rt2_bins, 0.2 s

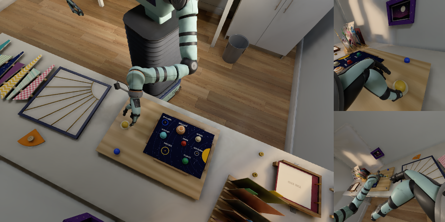R 394 -41 329, -45 86 -24, 88 38 -28, 81, tips 13 -10 103, 18 89 104, 3 90 105. L 581 401 73, 58 -12 -80, -21 -98 0, 33, tips 13 -8 104, 13 -70 105, 5 -36 62. Base. Camera 708 705 807, -35 -25 -90, -69 72 7

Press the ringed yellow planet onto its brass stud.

0 128 128 128 128 128 128 0 128 128 128 128 128 128 128 128 128 133 127 121 128 128 128 177 128 125 128 128 131 128 128 128 128 128 128 128
